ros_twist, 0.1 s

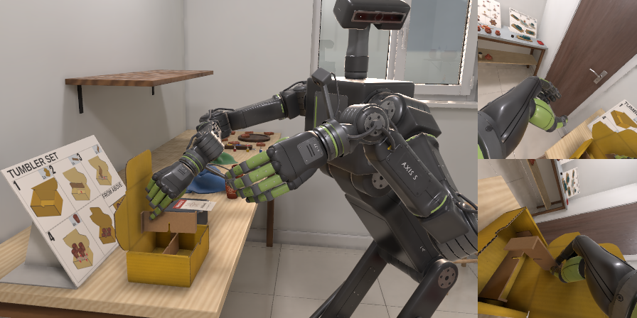R 606 45 130, 58 -19 -79, 51 84 17, 0, tips 15 38 125, 17 50 125, 7 45 63, -10 43 56, -22 42 51. L 515 381 314, 61 -63 -48, -71 -70 1, 40, tips 15 -19 124, 21 -74 126, 4 -74 125, -12 -75 122, -27 -77 109. Base. Camera 773 1028 507, -35 -90 -24, -93 36 1

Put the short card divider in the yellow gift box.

right_twist: {linear: {x: 0.000, y: 0.017, z: -0.110}, angular: {x: -0.20, y: 0.02, z: -0.35}}
right_gripper: {position: 0.000}
right_thumb: {thumb_x: 0.000, thumb_y: 0.000, thumb_z: 0.000}
right_index: {index_x: 0.000, index_y: 0.000, index_z: 0.000}
right_middle: {middle_x: 0.000, middle_y: 0.000, middle_z: 0.000}
right_ring: {ring_x: 0.000, ring_y: 0.000, ring_z: 0.000}
right_little: {little_x: 0.000, little_y: 0.000, little_z: 0.000}
left_twist: {linear: {x: 0.000, y: 0.000, z: 0.000}, angular: {x: 0.00, y: 0.00, z: 0.00}}
left_gripper: {position: 0.040}
left_thumb: {thumb_x: 0.000, thumb_y: 0.000, thumb_z: 0.000}
left_index: {index_x: 0.000, index_y: 0.000, index_z: 0.000}
left_middle: {middle_x: 0.000, middle_y: 0.000, middle_z: 0.000}
left_ring: {ring_x: 0.000, ring_y: 0.000, ring_z: 0.000}
left_little: {little_x: 0.000, little_y: 0.000, little_z: 0.000}
cmd_vel: {linear: {x: 0.000, y: 0.000}, angular: {z: 0.00}}
